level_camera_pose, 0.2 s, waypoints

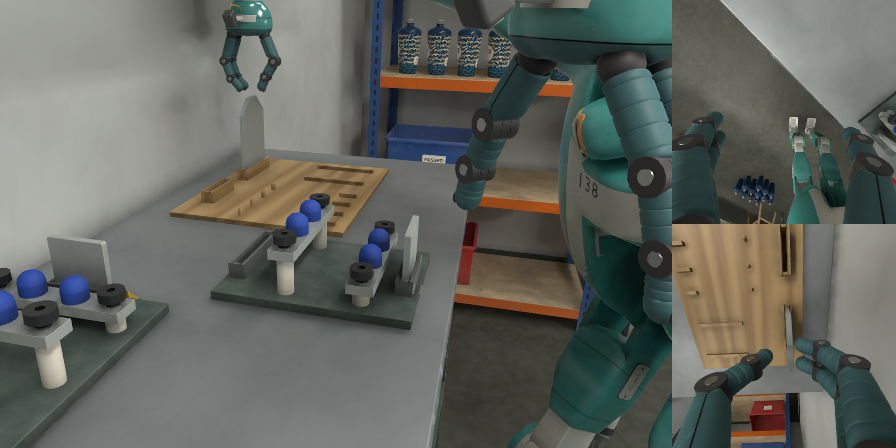R -160 137 1091, 1 100 0, -96 1 27, 24, tips 0 -21 145, 12 20 147, -12 20 147. L 121 109 279, 0 100 0, -42 0 91, 126, tips 0 75 145, 12 -74 147, -12 -74 147. Base. Camera 1180, 1 36 93, 100 -2 0
R460534523501600500404501527024t500500500i500500500m500500500 L530527320500600500458500591126t500500500i500500500m500500500 B500500500

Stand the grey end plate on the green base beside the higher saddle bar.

R459535526500600500404500527024
